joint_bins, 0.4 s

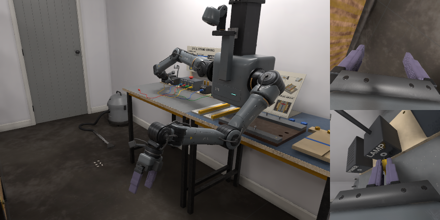R joints 7 105 -77 54 -61 -6 68, -101 -956 55, -72 -49 -49, -11 78 -61, 12. L joints 47 3 -3 64 11 -86 110, 740 294 -17, 41 8 -91, -78 -49 -40, 94. Torso joints 261. Base. Camera 1016 976 527, -45 -83 -32, -88 48 0

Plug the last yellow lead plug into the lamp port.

130 131 114 130 137 134 131 0 127 128 128 129 128 127 128 255 128 128 128 128
